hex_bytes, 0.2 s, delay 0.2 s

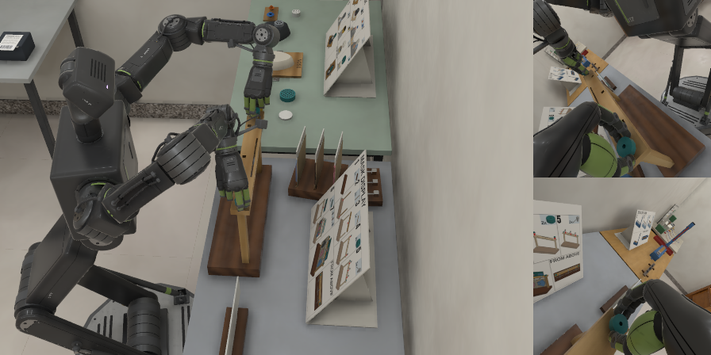R -111 1212 1136, 1 100 0, 24 0 -97, 21, tips 16 28 124, 23 63 125, 7 64 125, -10 42 56, -22 41 51. L -78 1211 1505, 1 100 0, 29 0 96, 22, tips 14 -27 124, 24 -63 126, 6 -64 125, -10 -43 56, -22 -42 51. Base. Camera 1508, -3 71 71, 100 4 0

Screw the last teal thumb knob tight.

7FD8007EC7EE803B29EE57F07A181980A82780680A83080A8008008008008008008047FE800808813AEFEDE8018628188037B78178027E580C800800800800800800800800800
